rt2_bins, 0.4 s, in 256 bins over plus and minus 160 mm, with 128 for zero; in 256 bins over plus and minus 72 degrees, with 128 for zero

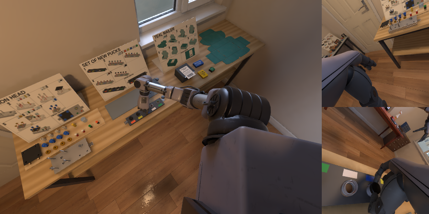R 390 -416 22, 22 8 -97, -34 94 0, 13, tips 15 27 108, 23 65 109, 5 45 63, -12 43 56, -28 40 51. L 320 309 187, 0 0 -100, -100 0 0, 96, tips 15 12 123, 26 -105 124, 5 -106 125, -16 -106 122, -40 -102 103. Base. Camera 176 -61 865, 11 -43 -89, -97 -25 0

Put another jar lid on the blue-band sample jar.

0 128 128 124 121 147 127 255 129 128 128 128 128 128 128 128 128 128 128 128 128 128 128 128 128 128 128 128 128 0 128 128 128 128 128 128 128 128 128 128 128 128 128 128 128 128 128 128
